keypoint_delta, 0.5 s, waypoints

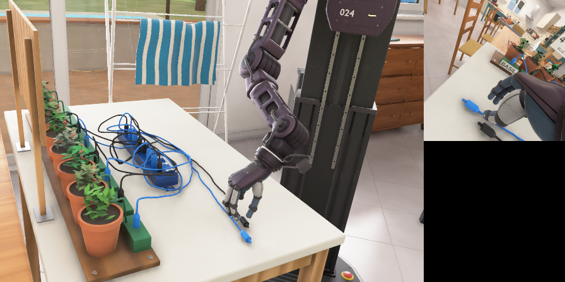R 111 489 739, -1 99 -14, -93 -6 -36, 19, tips 13 24 104, 20 55 105, 5 55 105, -8 34 55, -18 33 50. Base. Camera 536, 4 40 92, 100 -9 0

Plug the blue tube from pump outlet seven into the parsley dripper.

R509533477503500503495500499t500500500i500499500m500500500r500500500l500500500 B500500500
